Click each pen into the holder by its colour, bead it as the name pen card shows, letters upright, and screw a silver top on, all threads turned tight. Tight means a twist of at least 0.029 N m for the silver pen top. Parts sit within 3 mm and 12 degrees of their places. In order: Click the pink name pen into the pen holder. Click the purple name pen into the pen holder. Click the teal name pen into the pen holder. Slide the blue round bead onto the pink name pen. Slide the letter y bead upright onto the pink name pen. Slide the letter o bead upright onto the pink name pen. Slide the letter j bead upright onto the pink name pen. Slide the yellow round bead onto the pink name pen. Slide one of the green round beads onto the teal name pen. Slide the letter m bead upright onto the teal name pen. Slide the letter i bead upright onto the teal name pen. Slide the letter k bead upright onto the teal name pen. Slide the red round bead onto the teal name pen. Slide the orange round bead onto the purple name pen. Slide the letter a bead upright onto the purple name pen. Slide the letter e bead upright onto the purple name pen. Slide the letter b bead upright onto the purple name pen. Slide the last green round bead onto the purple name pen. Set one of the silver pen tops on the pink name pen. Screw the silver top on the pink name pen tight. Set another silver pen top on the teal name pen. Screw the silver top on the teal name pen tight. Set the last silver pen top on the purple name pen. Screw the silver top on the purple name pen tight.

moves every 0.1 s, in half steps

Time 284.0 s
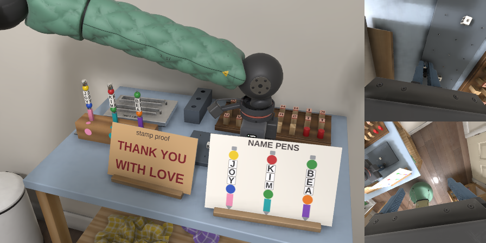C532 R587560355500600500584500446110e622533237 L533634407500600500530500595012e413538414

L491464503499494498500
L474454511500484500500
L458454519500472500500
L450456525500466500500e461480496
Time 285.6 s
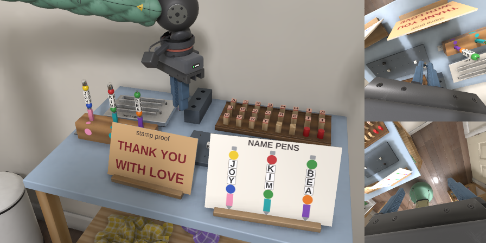C532 R587560355500600500584500446110e622533237 L493605426501600500437500577012e371522407

L448466526501464502500
L448468526499464503500
L451468523500464500500e465510497
L449466524500464500500e460524501
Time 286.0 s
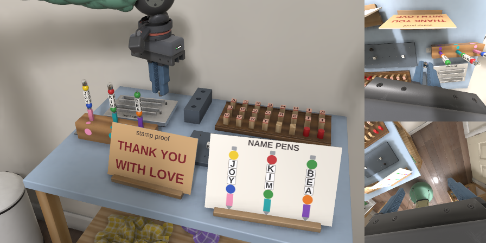C532 R587560355500600500584500446110e622533237 L482598432500600500418500557012e361522405

L447468524500464500500e464520500
L449476524500464500500
L453480522500466500500
L465490514501474502500
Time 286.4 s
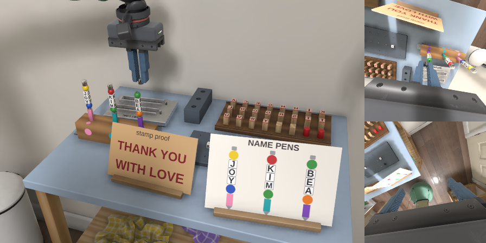C532 R586560355500600500584500446110e622533237 L473594437500600500407501536012e351524403

L476496510501482502500
L489498504
L496498499500498500500
hold
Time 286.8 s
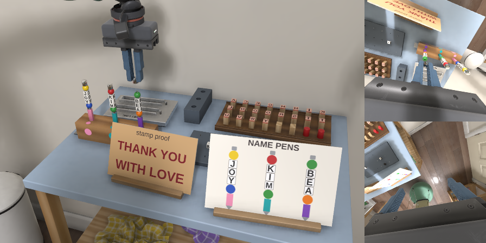C532 R586560355500600500584500446110e622533237 L469594438500600500404500528012e348525402

hold
L499496498
hold
L501496497
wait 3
L499512496
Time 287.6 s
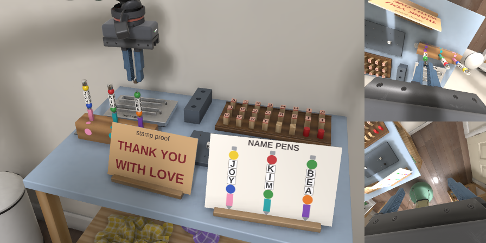C532 R586560355500600500584500446110e622533237 L470594438500600500404500528012e349525402

L499526496e511524515
L499524498e510532518
L499516498e510530516
L499510498
